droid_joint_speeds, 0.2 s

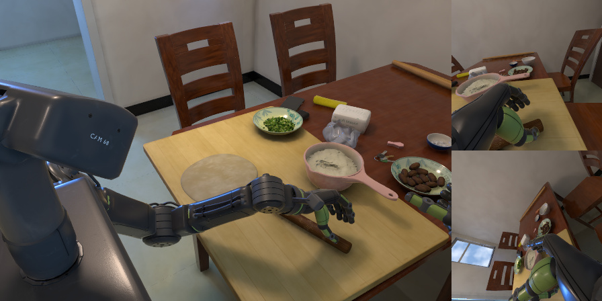R joints 43 31 -6 102 -99 64 -97, 557 -148 1093, 7 100 7, 95 -4 -32, 96, tips 15 -12 123, 21 106 124, 4 106 125, -13 107 122, -28 104 102. L joints 36 12 -36 104 6 -72 65, 581 18 851, 32 -45 -83, -94 -25 -23, 48, tips 15 -16 125, 21 -78 126, 4 -80 125, -12 -79 122, -27 -81 109. Torso joints 319. Camera 54 -341 1498, 42 69 -58, 85 -53 -2

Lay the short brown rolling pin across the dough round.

[0.00, 0.00, 0.00, 0.00, 0.00, 0.00, 0.00, 0.00, 0.000, 0.000, 0.000, 0.000, 0.000, 0.000, 0.000, 0.000, 0.000, 0.000, 0.000, 0.000, 0.000, 0.000, 0.000, -0.03, -0.01, -0.01, -0.02, -0.03, 0.04, 0.01, 0.60, 0.000, -0.015, -0.005, 0.000, 0.014, -0.005, 0.000, 0.014, -0.005, 0.000, 0.000, 0.000, 0.000, 0.000, 0.000, 0.000]
